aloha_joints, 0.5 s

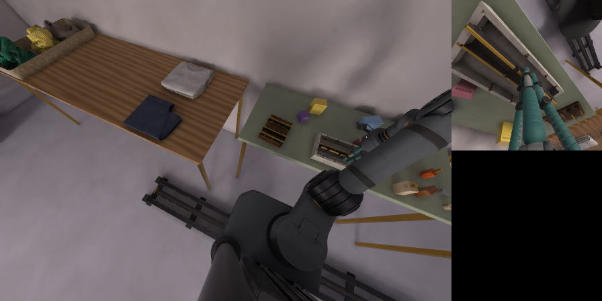R joints 14 16 39 101 -10 47 45, 543 -225 62, 0 4 -100, -100 1 0, 11. Torso joints 758. Base. Camera -2 196 753, 42 20 -89, 43 -90 0
[0.252, 0.286, 0.689, 1.764, -0.166, 0.826, 0.786, 0.09, 0.758, 0.000, 0.000, 0.000]

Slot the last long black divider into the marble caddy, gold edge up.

[0.215, 0.310, 0.735, 1.810, -0.169, 0.687, 0.867, 0.05, 0.758, 0.000, 0.000, 0.000]
